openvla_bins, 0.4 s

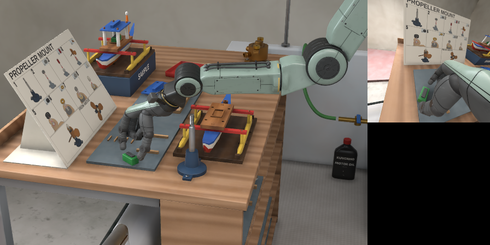R -140 72 1640, -24 95 19, -67 -31 67, 37, tips 19 18 149, 19 95 150, 8 53 90, -14 48 80. Base. Camera 804, -1 -91 -42

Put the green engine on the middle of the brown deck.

125 138 130 128 130 129 71 128 129 128 128 127 128 128 128 127 128 129 128 128 128 128
